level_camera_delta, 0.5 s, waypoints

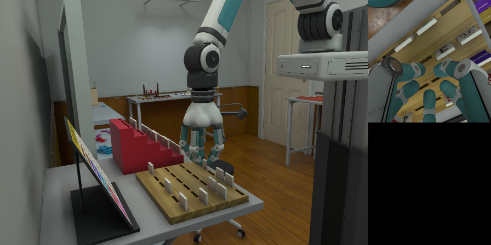R 43 246 682, 0 100 1, -90 0 -43, 29, tips 0 -23 146, 21 -7 147, 13 18 146, -13 18 146, -22 -7 146. Camera 324, -1 22 98, 100 3 0

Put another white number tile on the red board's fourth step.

R524529472499500500501t500500500i500500500m500500500r500501500l500500500
